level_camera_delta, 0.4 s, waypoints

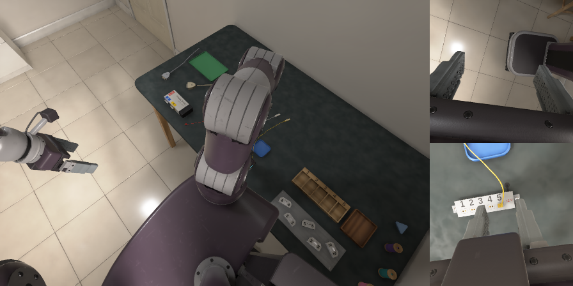R 126 806 318, 28 93 24, 66 0 -75, 39. L -381 554 230, 28 93 23, 76 -7 -65, 94. Camera 866, 0 89 45, 100 0 0

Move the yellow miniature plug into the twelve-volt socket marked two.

R508529512500500500489 L500500501
